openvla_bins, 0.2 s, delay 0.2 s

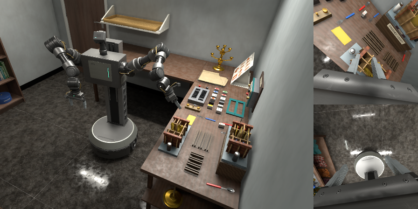R -625 8 1586, -6 81 59, -96 -21 19, 110. L 160 12 1428, 56 74 37, 12 36 -92, 34. Base. Camera 1063, 6 -81 -58

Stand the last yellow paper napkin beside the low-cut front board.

128 128 128 128 128 128 255 138 134 149 114 87 153 79 128 128 128
